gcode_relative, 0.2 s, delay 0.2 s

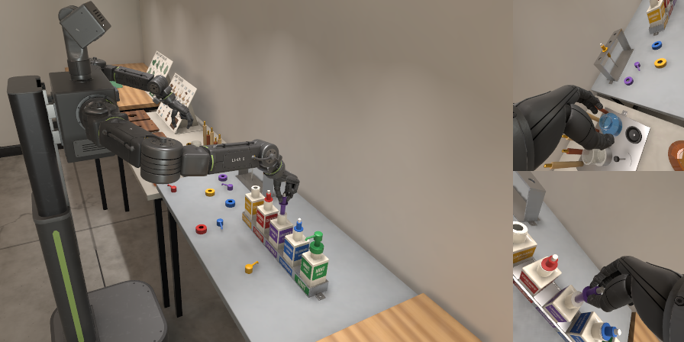R 538 -464 207, 0 -6 -100, 99 16 -1, 9, tips 13 27 105, 20 49 105, 6 48 105, -9 36 47, -18 35 43. L 453 268 203, 0 0 -100, -87 50 0, 45, tips 12 -11 104, 20 -68 105, 5 -68 106, -8 -34 55, -18 -33 50. Base. Camera -51 -1329 829, 44 78 -45, 88 -47 4

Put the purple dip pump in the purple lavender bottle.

T1 G91 G1 X-0.1 Y-0.3 Z-11.4 A0.0 B0.0 C0.0 S0.0
T1 M100 (thumb) 0.6 -1.5 0.6
T1 M100 (index) -0.2 1.3 0.2
T1 M100 (middle) 0.0 1.4 0.5
T2 G91 G1 X0.0 Y0.0 Z0.0 A0.0 B0.0 C0.0 S45.0
